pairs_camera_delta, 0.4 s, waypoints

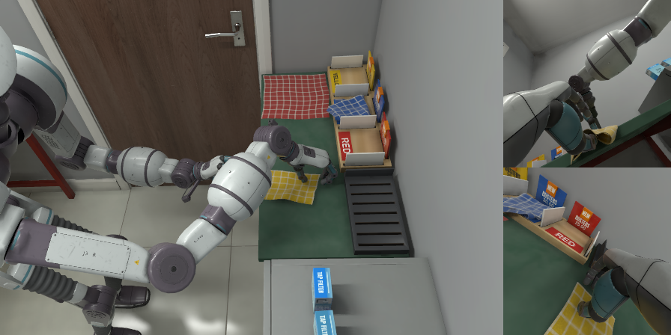R 201 32 1367, 13 62 78, 99 -8 -10, 40, tips 22 28 153, 30 88 155, 6 88 154. L -11 33 1384, 96 28 -3, -14 57 81, 40, tips 21 -28 153, 30 -88 154, 6 -88 154. Base. Camera 1125, -8 -62 -78

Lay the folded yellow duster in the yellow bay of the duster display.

R: position x=+1 y=+1 z=+1 rotation rx=+0.0 ry=-0.3 rz=+0.2 grip=+1 thumb thumb_x=+0 thumb_y=-2 thumb_z=-1 index index_x=+0 index_y=-1 index_z=+0 middle middle_x=+0 middle_y=+0 middle_z=+0 | L: position x=+0 y=+3 z=+4 rotation rx=+0.2 ry=+0.1 rz=-0.4 grip=-12 thumb thumb_x=+0 thumb_y=-6 thumb_z=+0 index index_x=+0 index_y=+7 index_z=+0 middle middle_x=+0 middle_y=+7 middle_z=+0 | base forward=+0 left=+0 turn_left=+0.0
